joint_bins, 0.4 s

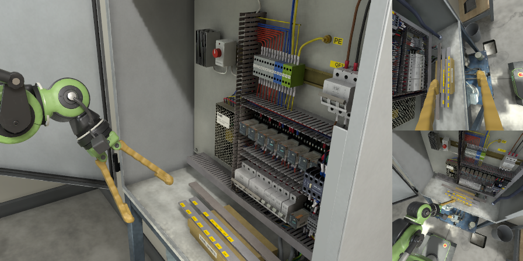R joints -1 -14 119 -26 63 -85, 547 -89 200, 45 -38 -81, -89 -13 -44, 96. Torso joints 178. Camera 274 -699 651, 49 77 -41, 84 -54 0

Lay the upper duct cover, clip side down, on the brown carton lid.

done
